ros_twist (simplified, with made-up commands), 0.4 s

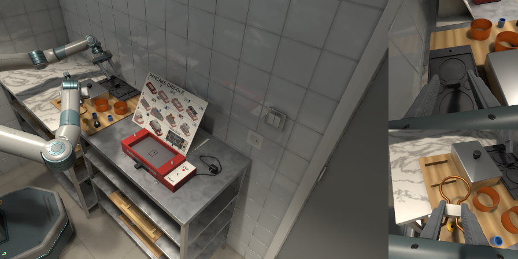R 548 -67 144, 13 67 -73, 98 -19 0, 33. L 826 184 100, 19 -74 -65, -97 -25 1, 59. Base. Camera 385 -1368 981, 44 62 -65, 84 -55 5

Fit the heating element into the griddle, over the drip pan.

right_twist: {linear: {x: 0.022, y: -0.201, z: 0.031}, angular: {x: 0.01, y: 0.00, z: -0.42}}
right_gripper: {position: 0.023}
left_twist: {linear: {x: 0.002, y: -0.001, z: -0.001}, angular: {x: -0.01, y: 0.00, z: -0.01}}
left_gripper: {position: 0.059}
cmd_vel: {linear: {x: 0.000, y: 0.000}, angular: {z: 0.000}}
